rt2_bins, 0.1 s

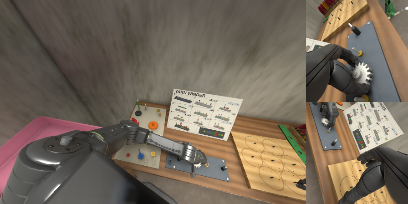R 399 -463 209, 0 0 -100, 58 82 0, 81, tips 13 -10 103, 18 89 104, 3 90 105, -11 90 102, -24 88 86. L 386 -107 30, 0 0 -100, -61 80 0, 42, tips 13 -12 105, 19 -65 106, 6 -67 105, -8 -36 47, -18 -35 42. Base. Camera 122 36 700, 61 34 -72, 49 -87 0

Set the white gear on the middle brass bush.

0 128 128 128 128 128 128 0 128 128 128 128 128 128 128 128 128 128 128 128 128 128 128 128 128 128 128 128 128 168 128 132 129 128 126 128 128 127 128 128 128 128 128 128 128 128 128 128
